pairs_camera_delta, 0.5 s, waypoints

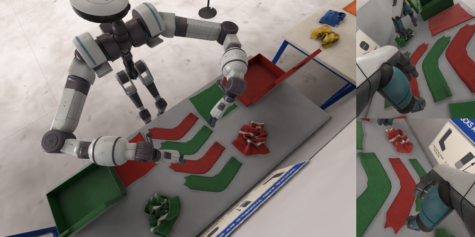R -29 240 997, 7 42 90, 99 6 -10, 55, tips 21 20 153, 30 95 155, 6 96 154. L 231 -1 1057, 7 42 90, 60 -74 30, 55, tips 22 -20 153, 30 -96 155, 6 -96 154. Base. Camera 1988, -7 -42 -90

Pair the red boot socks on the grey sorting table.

R: position x=+14 y=+29 z=+65 rotation rx=+0.3 ry=+0.6 rz=+0.2 grip=+1 thumb thumb_x=+0 thumb_y=-1 thumb_z=+0 index index_x=+0 index_y=+0 index_z=+0 middle middle_x=+0 middle_y=+0 middle_z=+0 | L: position x=+20 y=+149 z=+26 rotation rx=+0.5 ry=+2.1 rz=+3.8 thumb thumb_x=+0 thumb_y=+1 thumb_z=+0 index index_x=+0 index_y=+0 index_z=+0 middle middle_x=+0 middle_y=+0 middle_z=+0 | base forward=+0 left=+0 turn_left=+0.0
